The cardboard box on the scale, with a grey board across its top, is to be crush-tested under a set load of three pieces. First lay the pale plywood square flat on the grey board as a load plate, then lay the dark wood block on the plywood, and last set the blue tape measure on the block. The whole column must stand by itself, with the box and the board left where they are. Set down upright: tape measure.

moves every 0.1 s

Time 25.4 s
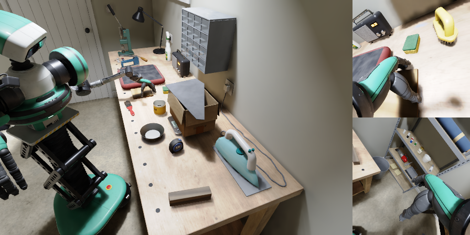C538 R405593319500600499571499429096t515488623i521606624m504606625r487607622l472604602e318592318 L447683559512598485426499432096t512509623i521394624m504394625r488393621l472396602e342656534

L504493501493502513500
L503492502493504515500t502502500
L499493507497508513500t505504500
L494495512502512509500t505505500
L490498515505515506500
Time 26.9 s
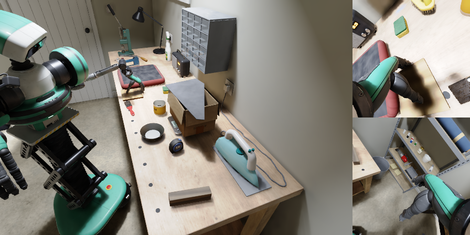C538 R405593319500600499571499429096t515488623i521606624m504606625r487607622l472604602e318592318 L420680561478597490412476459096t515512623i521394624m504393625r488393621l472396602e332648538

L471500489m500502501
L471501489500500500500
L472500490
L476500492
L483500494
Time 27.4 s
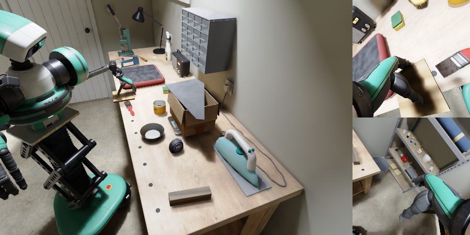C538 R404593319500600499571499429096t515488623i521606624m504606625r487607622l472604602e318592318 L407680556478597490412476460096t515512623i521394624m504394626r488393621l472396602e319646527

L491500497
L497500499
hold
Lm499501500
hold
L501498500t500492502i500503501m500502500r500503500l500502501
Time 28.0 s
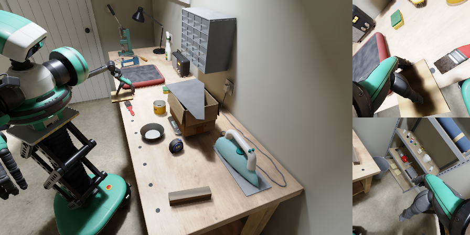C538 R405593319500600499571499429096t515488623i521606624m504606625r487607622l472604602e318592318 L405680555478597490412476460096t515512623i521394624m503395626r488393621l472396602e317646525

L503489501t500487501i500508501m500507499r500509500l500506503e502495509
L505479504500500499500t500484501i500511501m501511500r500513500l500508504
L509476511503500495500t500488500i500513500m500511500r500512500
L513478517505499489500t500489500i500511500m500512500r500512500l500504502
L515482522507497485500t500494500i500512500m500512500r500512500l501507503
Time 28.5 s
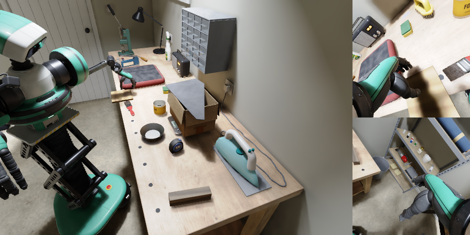C538 R405593319500600499571499429096t515488623i521606624m504606625r487607622l472604602e318592318 L410670561488599495410487458067t515492625i521411625m504410625r488411621l472404607e318645528

L516485525508496484500t500494500i500505500m500512500r500506500l501512503
L514487526509496484500t500496500i500505500m500505500r500505500
L512489525509495483500t499500500i500501500m500500499r500503500
L509490524510495483500t500490499i500506499m500501499l500502500
L507490522510495484500t500499500i500502500m500502500
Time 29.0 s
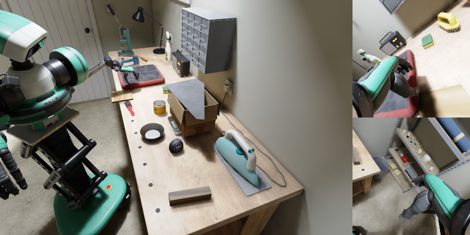C538 R405593319500600499571499429096t515488623i521606624m504606625r487607622l472604602e318592318 L418664575518598512415522451052t515485624i521419625m504417625r488418621l473416609e320651521

L505490519510495484500t501491499i500505500m500503500e493503483
L503491518510495484500t500503500i500500501e486494487
L500491517510496483500m500501500e482490488
L498492516510496483500i500499500e483490489
L496493514510497483500e484488490
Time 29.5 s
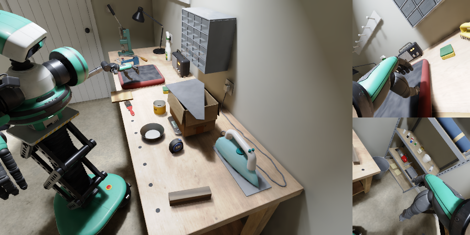C538 R404593319500600499571499429096t515488623i521606624m504606625r487607622l472604602e318592318 L420658585544584531431554452051t515486624i521420626m504420625r488419621l473416609e313649515

L494492514510497483500e485487491
L492493513510498483500e486487492
L489495512510500483500e487487494
L485496512509502483500
L481496512509504483500e481464514
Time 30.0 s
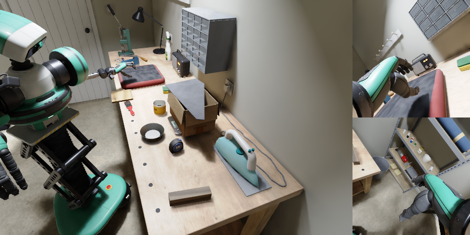C538 R405593319500600499571499429096t515488623i521606624m504606625r487607622l472604602e318592318 L414655592566560544452580463051t515486624i521420625m504420625r488419621l473416609e305640512

L475496512510505484500
L470496510509507484500e490472512
L465497506509510485500e495489501
L461500502508512486500e499498499
L456506498507512488500e500500500
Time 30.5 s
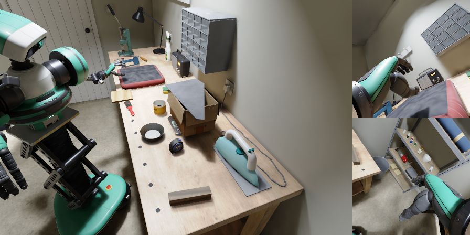C538 R405593319500600499571499429096t515488623i521606624m504606625r487607622l472604602e318592318 L397653596586533539472595483051t515486624i521420625m504420625r488419621l473417609e300629516

L452511494506513490500e500500500
L451518489505512491500e501502500
L454523484504511492500e503503504
L458528479503510494500e504504506
L463530475502509495500e505504509
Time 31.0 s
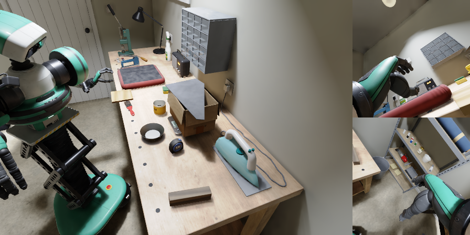C538 R404593319500600499571499429096t515488623i521606624m504606625r487607622l472604602e318592318 L372664587596517523483598496051t515486624i521420625m504420625r488419621l473417609e301629517

L468532470501508495500e505503509
L475533466501507496500e506504510
L485533462501507496500e508506510
L496530459501506495500e509513507
L507526460501506493500e510517502
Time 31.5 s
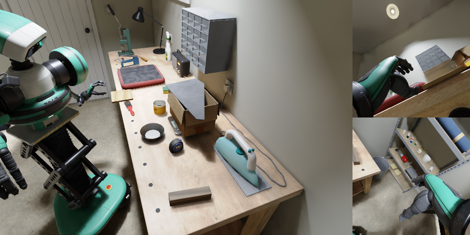C538 R404593319500600499571499429096t515488623i521606624m504606625r487607622l472604602e318592318 L363680567599508512492600499051t515486624i521420625m504420625r488419621l473417609e304632521

L515521465501505493500e511520501
L516515473501504494500
L513510481500503496500
L507505490500502498500
L503502497
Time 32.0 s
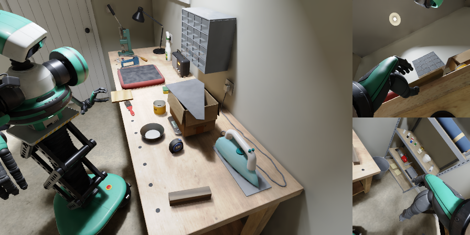C538 R405593319500600499571499429096t515488623i521606624m504606625r487607622l472604602e318592318 L369686556600500507500600500051t515486624i521420625m504420625r488419621l473417609e308639520

hold
hold
L509499500
L518499501
L522500502
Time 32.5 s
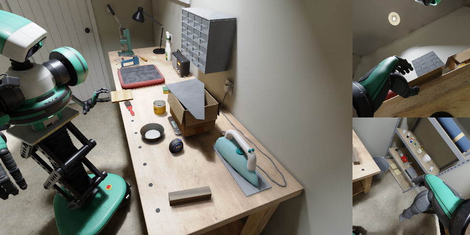C538 R404593319500600499571499429096t515488623i521606624m504606625r487607622l472604602e318592318 L374686556600500506500600500051t515486624i521420625m504420625r488419621l473417609e308639520

L522500503
L520500504
L516500503
L510499502
hold
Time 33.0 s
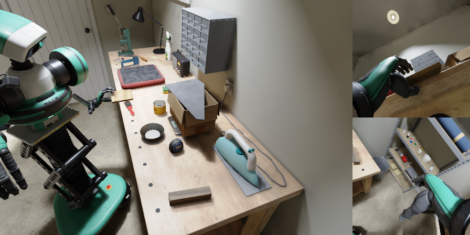C538 R405593319500600499571499429096t515488623i521606624m504606625r487607622l472604602e318592318 L382686557600500506500600500051t515486624i521420625m504420625r488419621l473417609e311641522

hold
hold
Lt500495500i500505500m500505500r500505500l500504500
hold
Li500505500r500505500
Lt500496500i500505500m500504500r500505500l500503500
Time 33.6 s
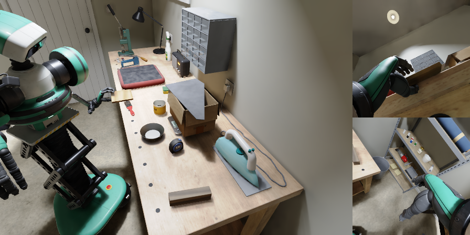C538 R405593319500600499571499429096t515488623i521606624m504606625r487607622l472604602e318592318 L382686558600500506500600500042t515482624i521425625m504425625r488423621l473420609e311641522

Lt500496500i500505500m500504500r500505500l500503500
L500500500i500505500m500504500r500505500l500504500
Lt500497500i500505500m500504500r500505500l500503500
Lt500497500i500505500m500504500r500505500l500504500
Lt500496500i500505500m500504500r500505500l500504500
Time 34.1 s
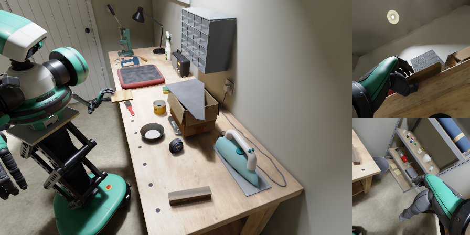C538 R405593319500600499571499429096t515488623i521606624m504606625r487607622l472604602e318592318 L382686558600500506500600500031t515478624i521432625m504430625r488431621l473425609e311641522

Lt500496500i500505500m500504500r500505500l500504500
Lt500496500i500505500m500504500r500505500l500504500
Lt500496500i500505500m500504500r500505500l500505500
Lt500496500i500506500m500504500r500505500l500505500
Lt500496500i500506500m500504500r500505500l500505500
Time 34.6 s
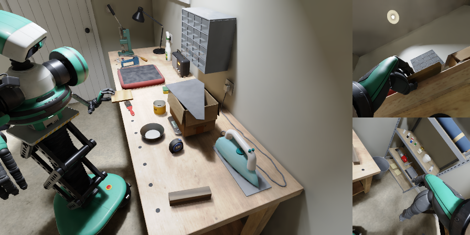C538 R405593319500600499571499429096t515488623i521606624m504606625r487607622l472604602e318592318 L382686557600500506500600500020t515473624i521439626m504436625r488438622l473431610e311641522

Lt500496500i500506500m500504500r500505500l500505500
Lt500496500i500506500m500504500r500505500l500506500
Lt500496500i500506499m500504500r500505500l500506500
Lt500501500i500501499m500504500r500505500l500506500
Lm500504500r500505500l500506500
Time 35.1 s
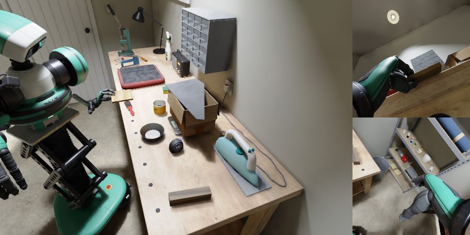C538 R404593319500600499571499429096t515488623i521606624m504606625r487607622l472604602e318592318 L382686558600500506500600500011t515469625i521445626m504442625r488445622l472440610e311641522

Lm500504500r500500499l500506500
Lm500504500r500499499
Lm500505500
Lt500490498i500504499m500501499r500501500l500502500
Lt502475491i499512495m500505496r500502499l501502499
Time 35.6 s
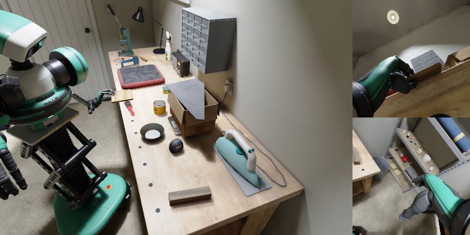C538 R404593319500600499571499429096t515488623i521606624m504606625r487607622l472604602e318592318 L382685557600500506500600500009t515469624i521445625m504445626r488445622l472446610e311641522

Lt504463483i499519491m501509494r500504498l501503499
Lt505461481i498520490m501511494r501505498l501504499
Li500521490l501503499
Lm500511494l502504499
Lm500511495
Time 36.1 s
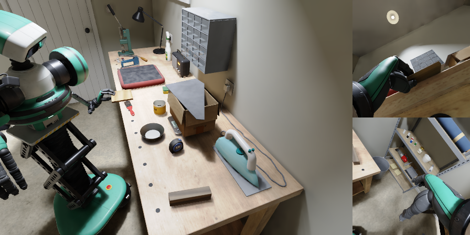C538 R404593319500600499571499429096t515488623i521606624m504606625r487607622l472604602e318592318 L382686558600500506500600501006t516467624i520446625m503446625r488446621l472447610e311641522

hold
hold
L500491499
L500482498
L500476497
L500474497t503463481i500523489l500501500
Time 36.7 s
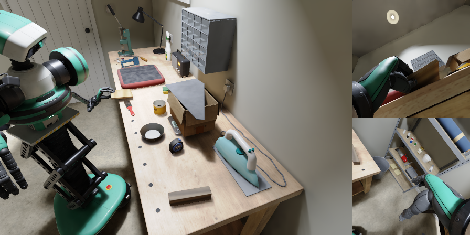C538 R405593319500600499571499429096t515488623i521606624m504606625r487607622l472604602e318592318 L382680557600501506499600500005t517466624i519445626m503447625r488448621l473450609e307636521

L501472498
L503470500t501465482i500526487r500502499l499500500e487488487
L506463503e486495474
L509456505e486496469
L512452504t499467483i499527486m502511494l501500500e489497471
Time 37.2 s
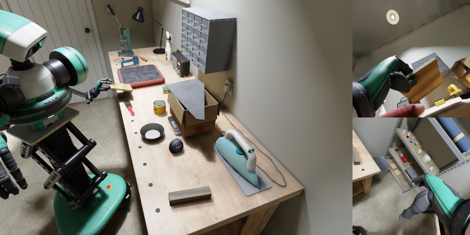C538 R405593319500600499571499429096t515488623i521606624m504606625r487607622l472604602e318592318 L385661558600501506499600500004t518464623i520443626m503446625r488448620l472450609e299630512

L516451502e492498475
L521451499500499499500e494498479
L525452497500498499500e496499484
L527453495e497499489
L529455492500498499500t498466483e500501494
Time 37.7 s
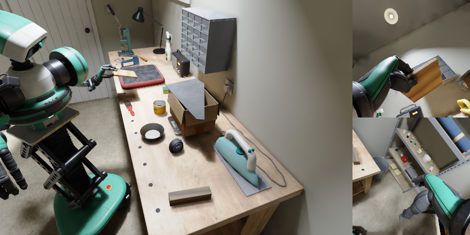C538 R405593319500600499571499429096t515488623i521606624m504606625r487607622l472604602e318592318 L396636557600501508499600500005t518465623i521444626m505446625r488448620l473449609e296628502

L533458489
L536462487500498499500e502501507
L541470483e504502517
L544479478500498499500t497466483m500511494l501501499e509505524
L547489474e513511528
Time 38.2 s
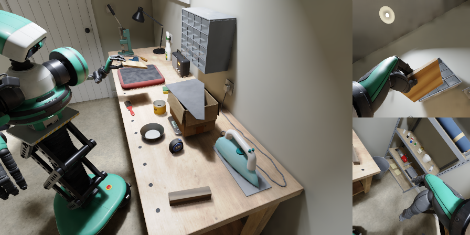C538 R404594319500600499571499429096t515488623i521606624m504606625r487607622l472604602e318592318 L416618549599501510499600501005t518465623i521444626m504446625r488448621l473449609e297629508

L548494473499498499500e518516531
L548497472e525522532
L548498472500499499500t496466483r500501500e531533525
L548499472500499500500e539545512
L548499471500498500500e545551500
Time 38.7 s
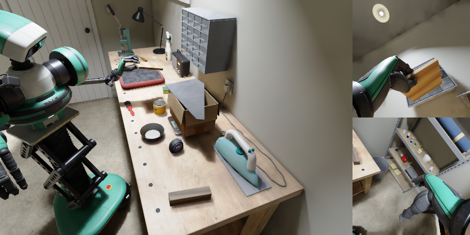C538 R405593319500600499571499429096t515488623i521606624m504606625r487607622l472604602e318592318 L442617535599501513499600500005t517465623i521444626m503446625r488447621l473449609e312643521

L548498471e550551491
L547498470r500503499
L545499468500499500500
L542499464500498500500
L538500460
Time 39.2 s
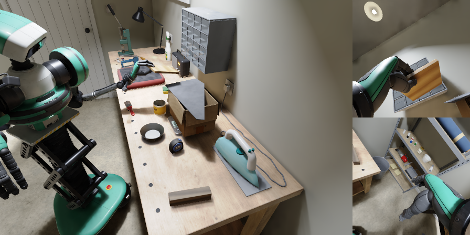C538 R405593320500600499571499429096t515488623i521606624m504606625r487607622l472604602e318592318 L466616519599501515499600499005t517465624i521444626m503446625r487448621l473449609e339667510

L533500457501499500500
L528501455501498500500e533512467
L525502453t496466483e528508472
L524502452500499500500e526505476
L523502453500499500500e525502481
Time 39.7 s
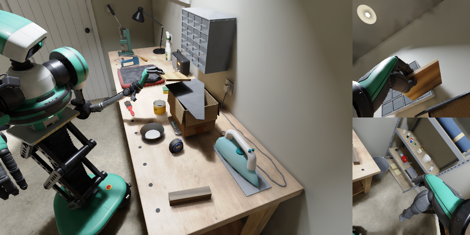C538 R405593319500600499571499429096t515488623i521606624m504606625r487607622l472604602e318592318 L481617495598501518499600500005t517465624i521444626m503446625r487448621l472449609e356673492

L522503456500498500500e524501487
L519506461e522500492
L513509473500499502500e513500494
L508512484499500505500t495466484i498526486m501510495r501503499e504500494
L503514493499500506500e497500495
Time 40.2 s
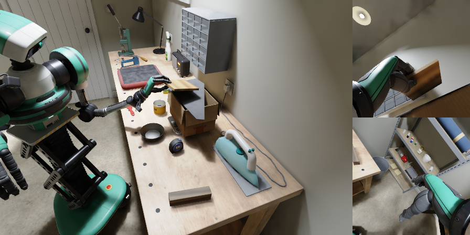C538 R405593319500600499571499429096t515488623i521606624m504606625r487607622l472604602e318592318 L489621478598504521496600499005t516466624i521444626m503446625r488448621l472449609e364673486

L501515497499501507500e494500496
L500515499499501507500e493500498
L500515500498500506500e494500500
L500515500499500506500t496464482i498524487l501502499e495500501
L500513500499500505500e496500502
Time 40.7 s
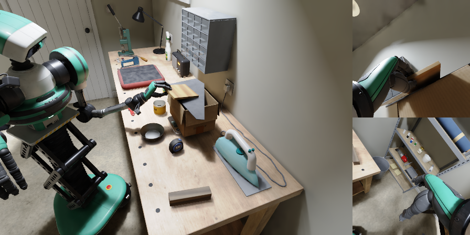C538 R405593319500600499571499429096t515488623i521606624m504606625r487607622l472604602e318592318 L490630477597517520484599497006t514468624i521447625m503447625r488447621l472448609e361673485

L500508501499500503500e497500502
Lt498463482i498522489m502509496e499500501
L500500500
hold
L500500500t498462481m500508496l500501500
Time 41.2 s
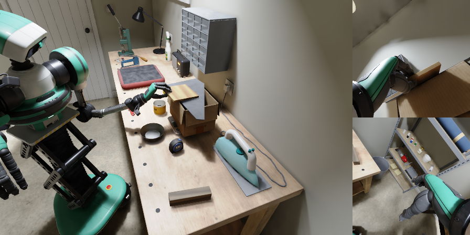C538 R405593319500600499571499429096t515488623i521606624m504606625r487607622l472604602e318592318 L490632477596519520481598496006t514468624i521447625m505447625r488447621l472449609e361673486

L500502500
L500505500e501500510
L500506501e502500514
L500506501500500501500e502500513
L500506500e501500511
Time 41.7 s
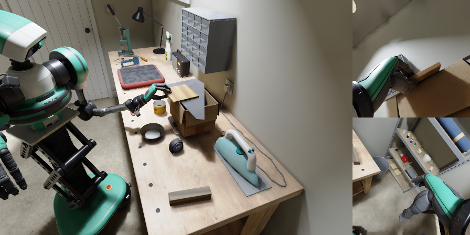C538 R404593319500600499571499429096t515488623i521606624m504606625r487607622l472604602e318592318 L490634477596519520482598496006t514468624i521448625m504447625r488447621l471449609e361674491

L501506500t500462481l501501500e502500511
L501506500e502500510
L500499500e499500496
Le497500490
hold
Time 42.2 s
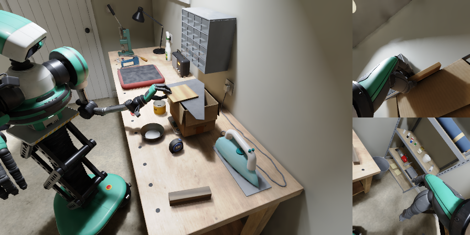C538 R404593319500600499571499429096t515488623i521606624m504606625r487607622l472604602e318592318 L489634478596519520481598496006t514468624i521447625m504447625r488447622l472449609e362673494

hold
hold
hold
L501501500t500474490i499514493m501505498r500502499
Lt500494499i500503499m500501500r500501500l501500500
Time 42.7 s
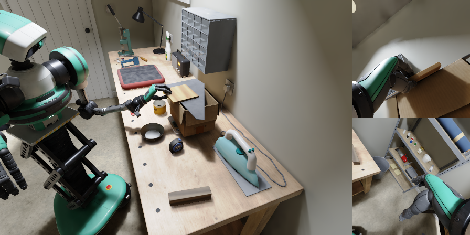C538 R404593319500600499571499429096t515488623i521606624m504606625r487607622l472604602e318592318 L490634477596519520481598496006t514468624i520447625m504447625r488447621l472449609e362673494

Lt500501500i500499500m500499500r500499500l500499500
Lt500501500i501498500m500498500r500498500l500498500
Lt500501499i500498500m500498500r500497500l500497500
L500500500500500500500t500502500i500498500m500497500r500497500l500497500
Lt500505499i500492500m500491500r500491500l500492500
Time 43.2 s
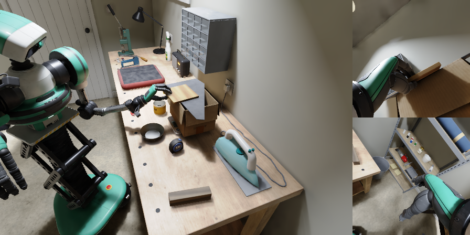C538 R404593319500600499571499429096t515488623i521606624m504606625r487607622l472604602e318592318 L490635477596520520481598496012t514471625i521444625m504444625r488445622l472447609e362673493

Lt501508500i500485500m500486500l500484500
Lt501511500i500482500m500486500r500487500l500479500
Li500486500m500487500r500485500l500483500
Lr500489500l501488500
Lr500493500
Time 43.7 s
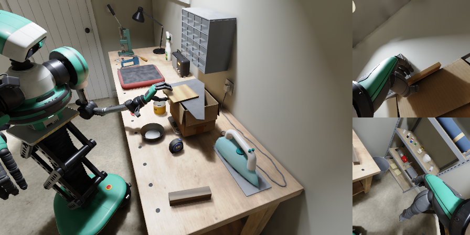C538 R405593319500600499571499429096t515488623i521606624m504606625r487607622l472604602e318592318 L490635477596519520481598496041t515482625i521426625m504427625r488428622l472425609e362673494

hold
hold
Lt500499500
hold
hold
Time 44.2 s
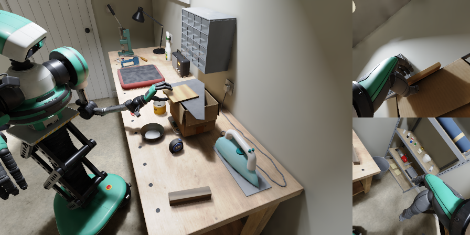C538 R405593319500600499571499429096t515488623i521606624m504606625r487607622l472604602e318592318 L490635477596519520481598496044t515483624i521424625m504424625r488424622l473421609e362673494

L491500496e494500504
L482499491e489499510
L479494488e490499511
L483488487e496499508
L494484489e506500504
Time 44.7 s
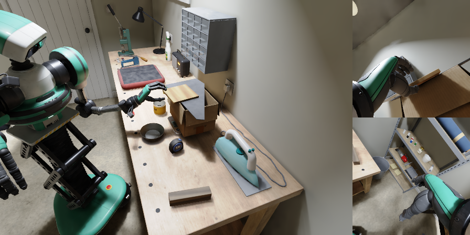C538 R404593319500600499571499429096t515488623i521606624m504606625r487607622l472604602e318592318 L482631472596520520481598496043t515483624i521424625m504424625r488424622l473421609e358673497

L505482493e517500504
L511487499e521499509
L513495503e520498515
L514499506e519497518
L513499507e516497512
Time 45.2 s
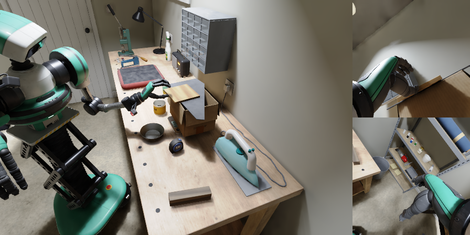C538 R405593319500600499571499429096t515488623i521606624m504606625r487607622l472604602e318592318 L488627473596519520481598496044t515483625i521424625m504424625r488424622l473421609e368672503

L513499508
L514500507t501500500
L513500506
L511500506
L507499505
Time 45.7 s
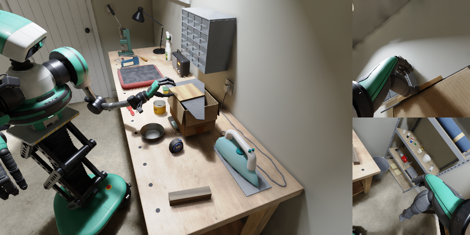C538 R405593319500600499571499429096t515488623i521606624m504606625r487607622l472604602e318592318 L494627476596519520481598496044t515483625i521424625m504424625r488424622l473421609e373672504

hold
hold
hold
Le498501495
L500500499t499500500e495503487
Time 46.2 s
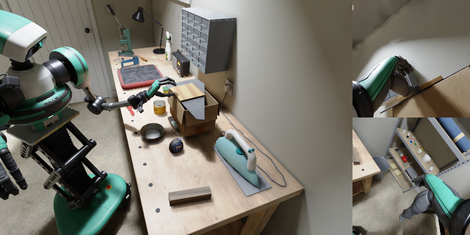C538 R405593319500600499571499429096t515488623i521606624m504606625r487607622l472604602e318592318 L495627476596519520481598496044t516483625i521424625m504424625r488424622l473421609e373672504

Le493504482
L498499499t500503500i500496500m500496500r500496500l500497500e492503483
L488496496t500509500i500491500m500491500r500490500l500491500e491501496
L479493492t500513500i500487500m500487500r500487500l501491500e489500509
L475491484502503499500
